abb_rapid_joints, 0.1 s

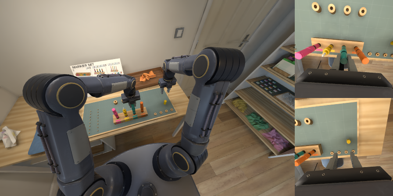R joints -17 28 -29 95 -8 58 -5, 476 -284 207, 0 0 -100, 0 -100 0, 40. L joints -38 46 -8 91 -13 55 41, 443 -28 175, -1 0 -100, 1 -100 0, 21. Torso joints 552. Base. Camera 45 -22 758, 59 -17 -79, -28 -96 0
T_ROB_R: MoveAbsJ [-16.8,27.9,-28.9,94.7,-8.1,57.5,-5.0], vmax, fine, tool0;
T_ROB_R: g_MoveTo 40.2;
T_ROB_L: MoveAbsJ [-38.4,45.6,-8.0,91.0,-13.4,55.5,41.3], vmax, fine, tool0;
T_ROB_L: g_MoveTo 21.0;
Set_torso [551.7];
Set_base [0.0,0.0,0.0];

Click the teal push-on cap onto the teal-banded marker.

T_ROB_L: MoveAbsJ [-38.3,46.1,-8.0,91.1,-13.4,54.9,41.4], vmax, fine, tool0;
T_ROB_L: g_MoveTo 15.1;
Set_base [-0.1,0.0,0.0];
